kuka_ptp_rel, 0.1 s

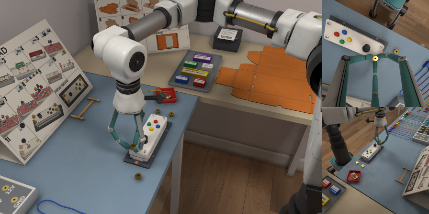R joints 102 20 -96 92 -86 85 164, 511 44 850, 0 0 -100, 3 100 0, 15, tips 0 -14 198, 12 6 199, -12 6 199. Torso joints 256. Base. Camera 197 564 1470, 31 -72 -62, -92 -40 1

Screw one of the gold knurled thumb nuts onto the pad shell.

PTP_REL {A1 -0.16, A2 0.04, A3 0.36, A4 0.03, A5 -0.07, A6 0.32, A7 -12.25}
GRIP(17.1)
SET_thumb({thumb_x 0.0, thumb_y -1.9, thumb_z 0.8})
SET_middle({middle_x -0.9, middle_y 0.4, middle_z 0.1})
